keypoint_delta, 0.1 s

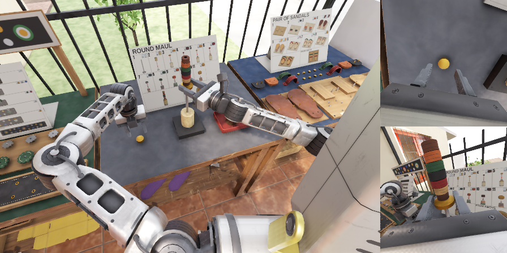R -18 420 543, -76 1 65, 65 0 76, 45. L -230 601 466, 0 100 0, 94 0 33, 55. Base. Camera 666, -1 77 63, 100 1 0

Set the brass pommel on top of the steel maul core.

R502503499506500508493500492 L500514500493500498507500502 B500500500
